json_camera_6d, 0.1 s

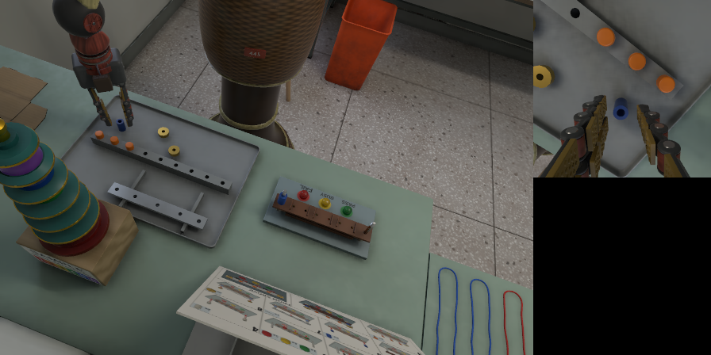R -365 -150 855, -12 52 85, -93 23 -27, 34. Base. Camera 743, 13 -52 -84
{"arm": {"position": [-0.365, -0.150, 0.855], "rotation": [0.339, 0.823, -0.455, -0.933, 0.233, -0.275], "gripper": 0.034}, "base": [0.000, 0.000, 0.000]}

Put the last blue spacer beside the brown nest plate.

{"arm": {"position": [-0.366, -0.142, 0.868], "rotation": [0.340, 0.823, -0.456, -0.933, 0.232, -0.276], "gripper": 0.034}, "base": [0.000, 0.000, 0.000]}
